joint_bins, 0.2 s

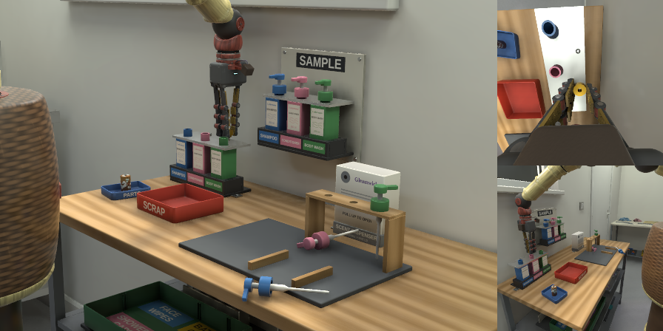R joints -28 70 1 53 0 56 -77, 745 387 160, 1 0 -100, 96 26 0, 25. Torso joints 420. Base. Camera -69 -1326 517, 44 87 -23, 89 -45 1

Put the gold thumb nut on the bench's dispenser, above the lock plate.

128 128 128 128 128 128 128 32 128 128 128 128
